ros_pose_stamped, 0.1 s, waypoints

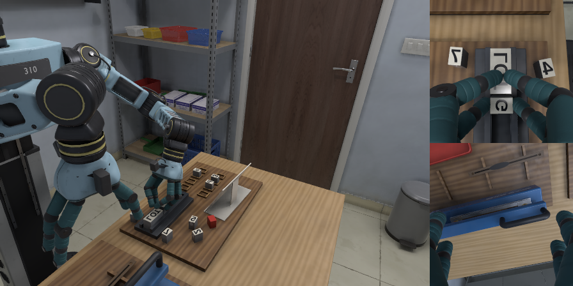R 590 -172 281, 0 0 -100, 21 98 0, 112, tips 19 -66 131, 19 66 131, -19 66 131, -19 -66 131. L 468 120 73, 1 -50 -87, -100 -3 0, 0, tips 19 10 128, 19 -6 127, -19 -18 131, -19 19 131. Base. Camera 915 -397 623, -42 78 -46, 87 49 5
right_pose: {position: {x: 0.5898, y: -0.1720, z: 0.2813}, orientation: {x: -0.104, y: -0.995, z: 0.001, w: 0.002}}
right_gripper: {position: 0.1117}
right_thumb: {thumb_x: 0.0186, thumb_y: -0.0658, thumb_z: 0.1312}
right_index: {index_x: 0.0186, index_y: 0.0657, index_z: 0.1312}
right_middle: {middle_x: -0.0186, middle_y: 0.0657, middle_z: 0.1312}
right_ring: {ring_x: -0.0186, ring_y: -0.0657, ring_z: 0.1312}
left_pose: {position: {x: 0.4679, y: 0.1205, z: 0.0730}, orientation: {x: 0.692, y: -0.674, z: 0.184, w: 0.180}}
left_gripper: {position: 0.0003}
left_thumb: {thumb_x: 0.0186, thumb_y: 0.0100, thumb_z: 0.1280}
left_index: {index_x: 0.0186, index_y: -0.0064, index_z: 0.1266}
left_middle: {middle_x: -0.0186, middle_y: -0.0182, middle_z: 0.1308}
left_ring: {ring_x: -0.0186, ring_y: 0.0189, ring_z: 0.1309}
base: {forward: 0.0000, left: 0.0000, turn_left: 0.000}

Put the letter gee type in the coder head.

right_pose: {position: {x: 0.5897, y: -0.1721, z: 0.2813}, orientation: {x: -0.102, y: -0.995, z: 0.002, w: 0.001}}
left_pose: {position: {x: 0.4676, y: 0.1203, z: 0.0774}, orientation: {x: 0.692, y: -0.674, z: 0.184, w: 0.180}}
left_gripper: {position: 0.0000}
left_thumb: {thumb_x: 0.0186, thumb_y: 0.0099, thumb_z: 0.1280}
left_index: {index_x: 0.0186, index_y: -0.0055, index_z: 0.1269}
left_middle: {middle_x: -0.0186, middle_y: -0.0052, middle_z: 0.1259}
left_ring: {ring_x: -0.0186, ring_y: 0.0057, ring_z: 0.1266}
base: {forward: -0.0001, left: -0.0001, turn_left: 0.000}
